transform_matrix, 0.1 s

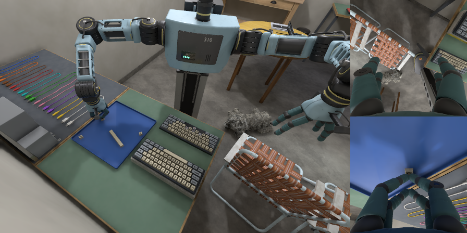R 337 -459 32, -22 -12 -97, 48 -88 0, 0, tips 18 -6 131, 19 8 131, -19 6 131, -19 -5 131. L 496 340 298, 0 0 -100, 0 -100 0, 112, tips 19 66 131, 19 -66 131, -19 -66 131, -19 66 131. Base. Camera 834 -35 688, -64 -4 -77, -13 99 6
right matrix: 0.849 0.479 -0.222 0.337 0.463 -0.878 -0.123 -0.459 -0.254 0.002 -0.967 0.032; gripper: 0.000; thumb: 0.018 -0.006 0.131; index: 0.019 0.008 0.131; middle: -0.019 0.006 0.131; ring: -0.019 -0.005 0.131
left matrix: 1.000 0.000 -0.002 0.496 0.000 -1.000 0.000 0.340 -0.002 0.000 -1.000 0.298; gripper: 0.112; thumb: 0.019 0.066 0.131; index: 0.019 -0.066 0.131; middle: -0.019 -0.066 0.131; ring: -0.019 0.066 0.131
base: 0.000 0.000 0.000

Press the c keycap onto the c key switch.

right matrix: 0.852 0.472 -0.228 0.337 0.456 -0.882 -0.119 -0.455 -0.258 -0.003 -0.966 0.038; thumb: 0.018 0.009 0.122; index: 0.019 -0.018 0.117; middle: -0.019 -0.017 0.116; ring: -0.019 0.019 0.117
left matrix: 1.000 0.000 -0.003 0.497 0.000 -1.000 0.000 0.339 -0.003 0.000 -1.000 0.298
